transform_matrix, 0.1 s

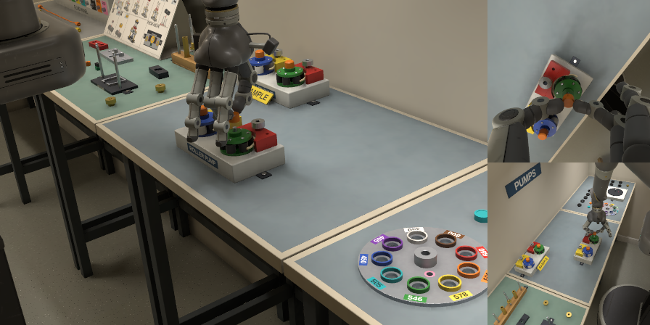R 427 -54 113, 0 0 -100, -89 -46 0, 14, tips 0 -20 158, 30 94 176, 0 17 160, -30 95 176. Base. Camera -175 -1113 602, 45 78 -44, 84 -54 -10
matrix: 0.465 -0.885 -0.002 0.427 -0.885 -0.465 0.002 -0.054 -0.003 0.001 -1.000 0.113; gripper: 0.014; thumb: 0.000 -0.020 0.158; index: 0.030 0.094 0.176; middle: 0.000 0.017 0.160; ring: -0.030 0.095 0.176
base: 0.000 0.000 0.000

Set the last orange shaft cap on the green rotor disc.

matrix: 0.465 -0.885 -0.003 0.427 -0.885 -0.465 0.002 -0.053 -0.003 0.002 -1.000 0.109; gripper: 0.000; thumb: 0.000 -0.015 0.155; middle: 0.000 0.010 0.156
